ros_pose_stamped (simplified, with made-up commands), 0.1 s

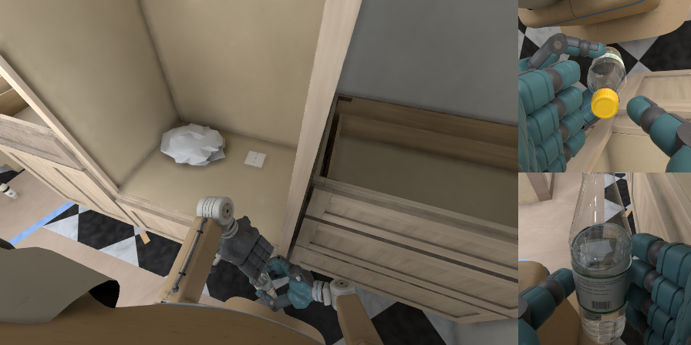R 283 65 27, -6 89 -45, 99 0 -12, 54, tips 0 -43 180, 43 36 183, 14 36 183, -14 36 183, -43 36 183. L 293 129 153, -10 -37 -93, 16 91 -38, 48, tips 0 38 180, 43 -35 184, 14 -35 184, -14 -35 184, -43 -35 184. Camera 93 26 906, 59 21 -78, 34 -94 0
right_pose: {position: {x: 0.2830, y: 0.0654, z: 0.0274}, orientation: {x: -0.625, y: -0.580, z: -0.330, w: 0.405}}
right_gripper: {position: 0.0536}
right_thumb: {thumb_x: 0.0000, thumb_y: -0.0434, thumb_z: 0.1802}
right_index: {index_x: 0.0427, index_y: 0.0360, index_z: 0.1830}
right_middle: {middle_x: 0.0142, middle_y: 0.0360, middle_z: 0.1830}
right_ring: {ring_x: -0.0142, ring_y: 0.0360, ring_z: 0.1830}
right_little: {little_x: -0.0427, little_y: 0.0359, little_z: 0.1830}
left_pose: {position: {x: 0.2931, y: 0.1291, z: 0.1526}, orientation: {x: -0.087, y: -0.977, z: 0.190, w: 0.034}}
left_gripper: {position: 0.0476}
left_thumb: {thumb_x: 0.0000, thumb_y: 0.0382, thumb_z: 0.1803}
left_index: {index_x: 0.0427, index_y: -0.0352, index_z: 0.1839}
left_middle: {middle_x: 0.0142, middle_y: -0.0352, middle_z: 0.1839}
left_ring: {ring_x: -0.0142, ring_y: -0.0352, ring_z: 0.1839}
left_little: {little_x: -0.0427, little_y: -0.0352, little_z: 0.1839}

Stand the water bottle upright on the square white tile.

right_pose: {position: {x: 0.2869, y: 0.0722, z: 0.0390}, orientation: {x: -0.614, y: -0.573, z: -0.347, w: 0.418}}
right_gripper: {position: 0.0387}
right_thumb: {thumb_x: 0.0000, thumb_y: -0.0242, thumb_z: 0.1765}
right_index: {index_x: 0.0427, index_y: 0.0281, index_z: 0.1811}
right_middle: {middle_x: 0.0142, middle_y: 0.0281, middle_z: 0.1811}
right_ring: {ring_x: -0.0142, ring_y: 0.0264, ring_z: 0.1808}
right_little: {little_x: -0.0427, little_y: 0.0264, little_z: 0.1808}
left_pose: {position: {x: 0.2936, y: 0.1303, z: 0.1652}, orientation: {x: 0.046, y: -0.980, z: 0.184, w: 0.052}}
left_gripper: {position: 0.0477}
left_thumb: {thumb_x: 0.0000, thumb_y: 0.0381, thumb_z: 0.1802}
left_index: {index_x: 0.0427, index_y: -0.0353, index_z: 0.1838}
left_middle: {middle_x: 0.0142, middle_y: -0.0355, middle_z: 0.1838}
left_ring: {ring_x: -0.0142, ring_y: -0.0363, ring_z: 0.1838}
left_little: {little_x: -0.0427, little_y: -0.0353, little_z: 0.1838}
